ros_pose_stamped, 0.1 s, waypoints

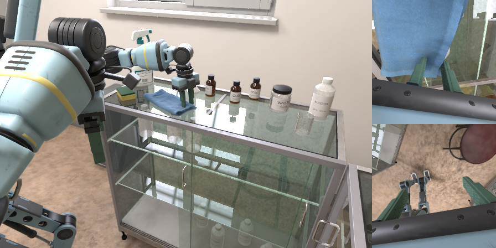R 359 -319 1149, 0 1 -100, 0 -100 -1, 110. L 695 142 980, 7 -5 -100, 92 40 5, 31. Camera 406 -809 1453, 25 83 -50, 96 -28 0
right_pose: {position: {x: 0.3592, y: -0.3188, z: 1.1487}, orientation: {x: -1.000, y: 0.000, z: 0.000, w: 0.003}}
right_gripper: {position: 0.1100}
left_pose: {position: {x: 0.6953, y: 0.1416, z: 0.9796}, orientation: {x: 0.549, y: 0.835, z: 0.000, w: 0.042}}
left_gripper: {position: 0.0310}

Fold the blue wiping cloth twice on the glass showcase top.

right_pose: {position: {x: 0.3597, y: -0.3188, z: 1.1485}, orientation: {x: -1.000, y: 0.001, z: 0.000, w: 0.000}}
left_pose: {position: {x: 0.6956, y: 0.1413, z: 0.9779}, orientation: {x: 0.549, y: 0.834, z: 0.000, w: 0.042}}
